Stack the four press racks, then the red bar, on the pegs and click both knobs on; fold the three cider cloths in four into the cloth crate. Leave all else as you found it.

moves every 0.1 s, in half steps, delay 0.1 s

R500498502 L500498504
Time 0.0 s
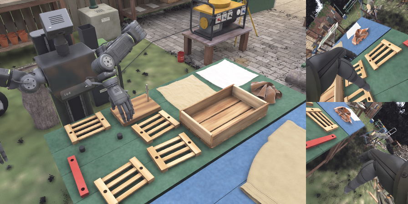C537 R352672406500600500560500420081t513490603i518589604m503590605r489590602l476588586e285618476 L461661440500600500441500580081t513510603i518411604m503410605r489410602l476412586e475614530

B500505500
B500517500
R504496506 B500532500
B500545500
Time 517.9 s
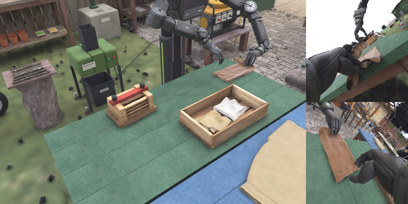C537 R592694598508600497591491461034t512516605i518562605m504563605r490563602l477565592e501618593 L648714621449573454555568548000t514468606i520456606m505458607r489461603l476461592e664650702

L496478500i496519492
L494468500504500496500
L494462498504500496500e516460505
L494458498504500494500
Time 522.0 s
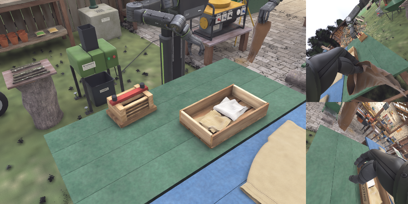C537 R553661565500600500600500503034t512516605i518562605m504563605r490563602l477565592e471613607 L661646630480597485578525558000t513468606i519456606m505458607r489461603l476461592e673596719

hold
hold
hold
hold
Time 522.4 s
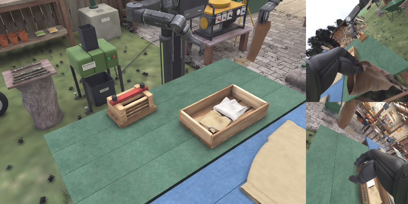C537 R553661565500600500600500503034t512516605i518562605m504563605r490563602l477565592e471613607 L661646630480597485578525558000t513468606i519456606m505458607r489461603l476461592e673596719

hold
hold
hold
hold
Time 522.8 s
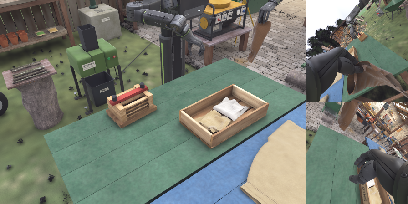C537 R553661565500600500600500503034t512516605i518562605m504563605r490563602l477565592e471613607 L661646630480597485578525558000t513468606i519456606m505458607r489461603l476461592e673596719

hold
hold
hold
hold
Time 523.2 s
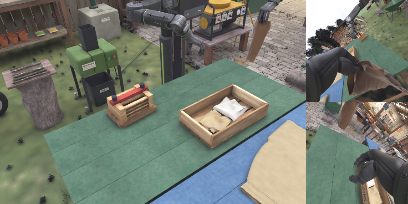C537 R553661565500600500600500503034t512516605i518562605m504563605r490563602l477565592e471613607 L661646630480597485578525558000t513468606i519456606m505458607r489461603l476461592e673596719

hold
hold
hold
hold
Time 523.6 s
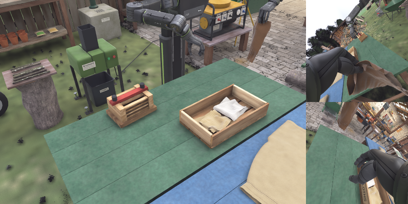C537 R553661565500600500600500503034t512516605i518562605m504563605r490563602l477565592e471613607 L661646630480597485578525558000t513468606i519456606m505458607r489461603l476461592e673596719

hold
hold
hold
hold
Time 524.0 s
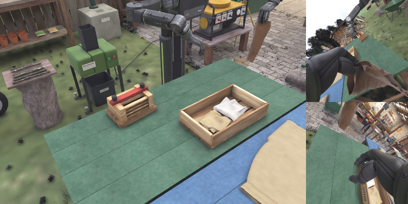C537 R553661565500600500600500503034t512516605i518562605m504563605r490563602l477565592e471613607 L661646630480597485578525558000t513468606i519456606m505458607r489461603l476461592e673596719

hold
hold
hold
hold
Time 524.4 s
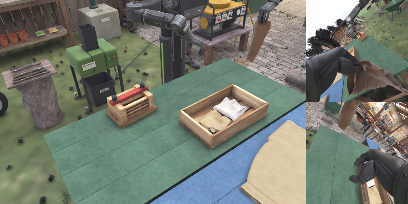C537 R553661565500600500600500503034t512516605i518562605m504563605r490563602l477565592e471613607 L661646630480597485578525558000t513468606i519456606m505458607r489461603l476461592e673596719

hold
hold
hold
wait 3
B501497500
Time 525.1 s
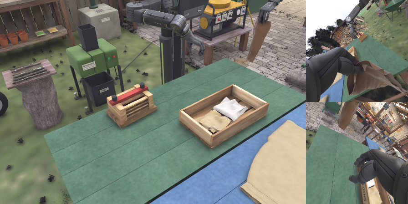C537 R553661565500600500600500503034t512516605i518562605m504563605r490563602l477565592e471613607 L661646630480597485578525558000t513468606i519456606m505458607r489461603l476461592e673596719

B502488500
B504478500
L492498496502500498500 B506467500
L490496494 B508458500
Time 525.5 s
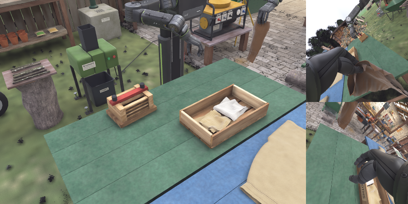C537 R548661559500600500600500503034t512516605i518562605m504563605r490563602l477565592e465613600 L656646625480597485578525558000t513468606i519456606m505458607r489461603l476461592e667596712

B510450501
B511445501
B512441500
B512439500
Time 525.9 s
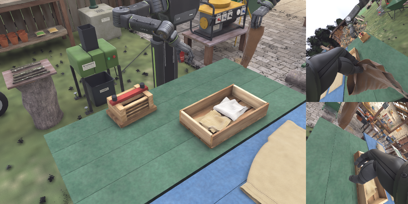C537 R532661541500600500600500503034t512516605i518562605m504563605r490563602l477565592e450613583 L640646606481597485578524558000t513468606i519456606m505458607r489461603l476461592e651596695

B512438501
B512439501
B511442500
B510448500
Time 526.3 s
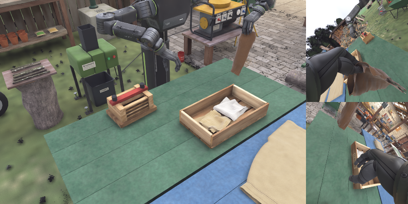C537 R514661521500600500600500503034t512516605i518562605m504563605r490563602l477565592e432613563 L621646586481597485578524558000t513468606i519456606m505458607r489461603l476461592e633596676

B509455500
B508463500
B505472500
B503483500
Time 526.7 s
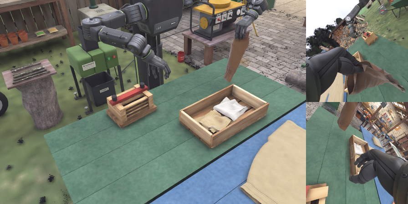C537 R502661508500600500600500503034t512516605i518562605m504563605r490563602l477565592e420613550 L610646574481597486578524558000t513468606i519456606m505458607r489461603l476461592e622596663

B502493500
B506499500
L504500506 B515501500
B526500500
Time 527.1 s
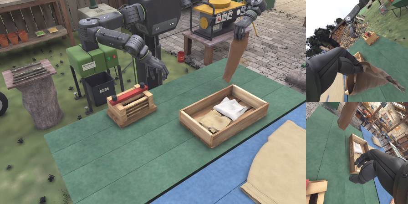C537 R503660506500600499600500503034t512516605i518562605m504563605r490563602l477565592e421613547 L610645572481597485578524558000t513468606i519456606m505458607r489461603l476461592e623596660

B536500500
B544500500
B549500500
B551499500
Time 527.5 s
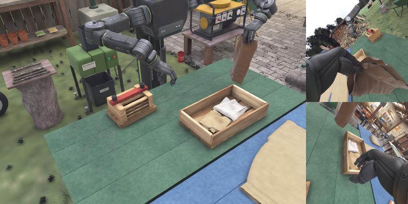C537 R514661490500600500600500503034t512516605i518562605m504563605r490563602l477565592e432613532 L621646556481597486578524558000t513468606i519456606m505458607r489461603l476461592e633596645

B551500500
B548500500
B542500500
B534500500
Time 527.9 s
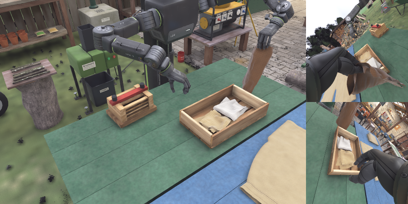C537 R527661474500600500600500503034t512516605i518562605m504563605r490563602l477565592e444613516 L634646539481597486578524558000t513468606i519456606m505458607r489461603l476461592e645596629

B524500500
B514500500
hold
hold
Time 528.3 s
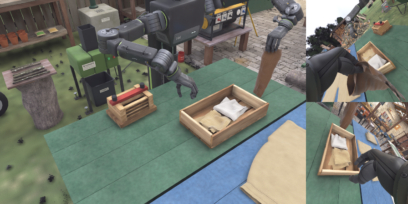C537 R531661468500600500600500503034t512516605i518562605m504563605r490563602l477565592e448613510 L638646534481597485578524558000t513468606i519456606m505458607r489461603l476461592e650595624

hold
hold
hold
hold
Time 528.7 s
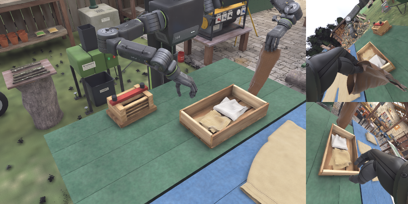C537 R530661469500600500600500503034t512516605i518562605m504563605r490563602l477565592e448613510 L638646534481597485578524558000t513468606i519456606m505458607r489461603l476461592e650596623

hold
hold
hold
hold
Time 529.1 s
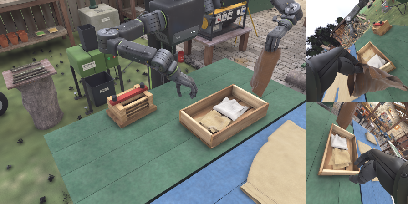C537 R530661469500600500600500503034t512516605i518562605m504563605r490563602l477565592e448613510 L638646534481597485578524558000t513468606i519456606m505458607r489461603l476461592e650596623

hold
hold
hold
hold
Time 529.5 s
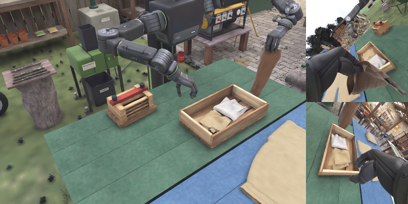C537 R530661469500600500600500503034t512516605i518562605m504563605r490563602l477565592e448613510 L638646534481597485578524558000t513468606i519456606m505458607r489461603l476461592e650596623

hold
hold
hold
hold
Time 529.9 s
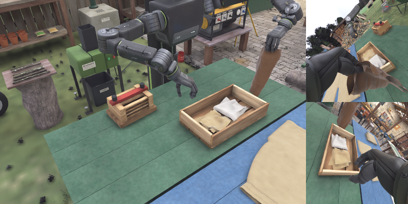C537 R530661469500600500600500503034t512516605i518562605m504563605r490563602l477565592e448613510 L638646534481597485578524558000t513468606i519456606m505458607r489461603l476461592e650596623

hold
hold
hold
hold
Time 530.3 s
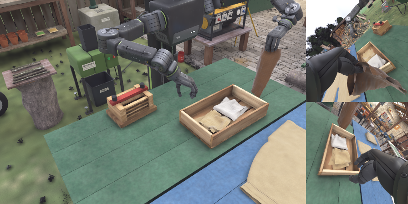C537 R530661469500600500600500503034t512516605i518562605m504563605r490563602l477565592e448613510 L638646534481597485578524558000t513468606i519456606m505458607r489461603l476461592e650596623

hold
L490500496
L481502489502500498500
L467504480502502496500
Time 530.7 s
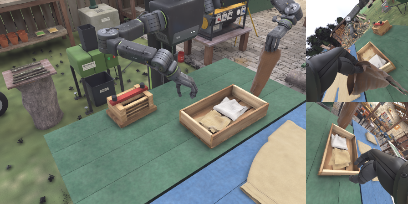C537 R530661469500600500600500503034t512516605i518562605m504563605r490563602l477565592e448613510 L637646533481597486578524558000t513468606i519456606m505458607r489461603l476461592e649596622

L459504474504502494500
L453506470502502494500
L451508470504502494500
L453510472504502494500
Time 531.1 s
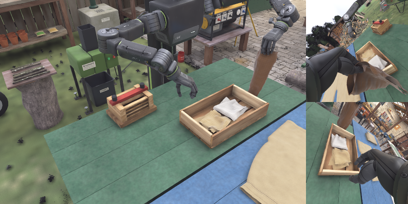C537 R530661469500600500600500503034t512516605i518562605m504563605r490563602l477565592e448613510 L629647528484598488579520558000t513468606i519456606m505458607r489461603l476461592e647594617

L455512472504502494500
L455512472502502494500
L453514472502502494500
L453518472504502494500
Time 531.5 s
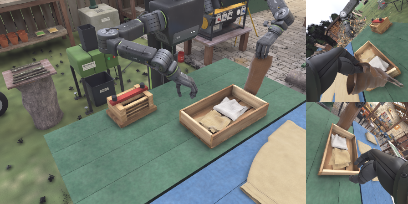C537 R530661469500600500600500503034t512516605i518562605m504563605r490563602l477565592e448613510 L622650523487599491581515557000t513468606i519456606m505458607r489461603l476461592e645592610

L455520472504502494500
L455522472504500492500
L457522472504500492500
L457522472504500492500
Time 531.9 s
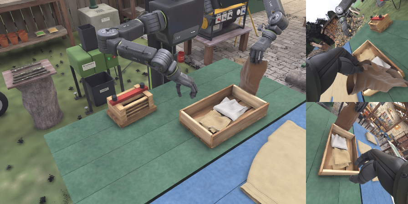C537 R530661469500600500600500503034t512516605i518562605m504563605r490563602l477565592e448613510 L614654518492599494581510557000t513468606i519456606m505458607r489461603l476461592e641591602

L457522474504502494500
L457522474502502494500
L459522476502502494500
L461522476502500496500
